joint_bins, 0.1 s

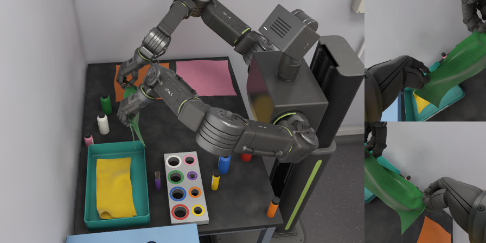R joints 122 43 -110 108 -101 69 -113, 550 -150 225, 0 0 -100, 100 0 0, 0, tips 15 47 98, 17 56 105, 4 56 104, -10 49 101, -24 55 92. L joints 123 19 -111 98 83 -69 81, 549 7 224, 0 0 -100, -100 0 0, 0, tips 17 -42 101, 23 -53 106, 4 -55 104, -11 -51 103, -24 -51 91. Torso joints 609. Base. Camera 505 853 1107, -10 -68 -73, -99 12 3

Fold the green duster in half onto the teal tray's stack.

127 120 129 122 129 128 130 0 128 128 128 128 128 128 128 128 128 128 128 128 128 128 128 128 134 127 129 127 129 123 0 128 128 128 128 128 128 128 128 128 128 128 128 128 128 128 128 128 128 128
